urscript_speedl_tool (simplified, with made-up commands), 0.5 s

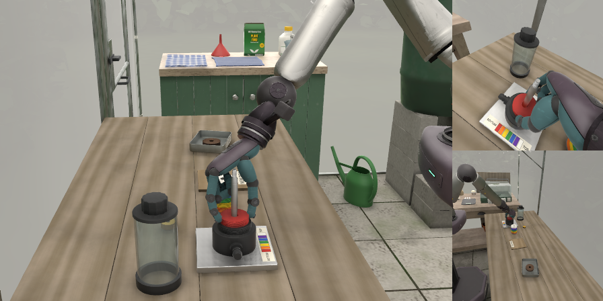R 12 423 820, 11 93 -36, -96 0 -28, 31, tips 15 14 124, 15 75 125, 6 45 63, -10 43 56, -22 42 51. Base. Camera 499, 0 35 94, 100 0 0

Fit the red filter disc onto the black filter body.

speedl(in_tool([0.000, 0.000, 0.000, 0.00, 0.00, 0.00]), a=5)
rq_move(133)
set_thumb([0.000, -0.031, 0.001])
set_index([-0.002, 0.043, 0.002])
set_middle([0.000, -0.002, 0.012])
set_ring([0.001, -0.003, 0.008])
set_little([-0.001, 0.000, 0.005])
set_base([0.000, 0.000, 0.000])
